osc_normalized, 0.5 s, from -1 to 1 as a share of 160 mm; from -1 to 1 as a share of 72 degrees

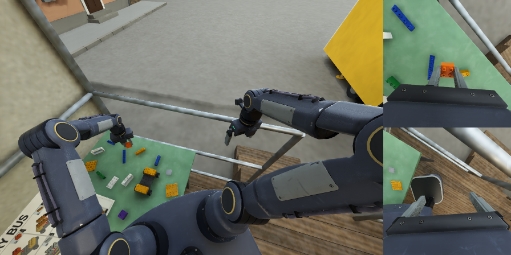R 290 -340 295, 0 0 -100, 0 -100 0, 110. L 596 195 75, 1 0 -100, 5 -100 0, 31. Base. Camera 44 -26 805, 58 -21 -79, -34 -94 0

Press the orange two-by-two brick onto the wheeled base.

[0.000, 0.000, 0.000, 0.000, 0.000, 0.000, -1.00, -0.784, -0.253, 0.140, 0.002, 0.005, -0.288, 1.00, 0.000, 0.000, 0.000]
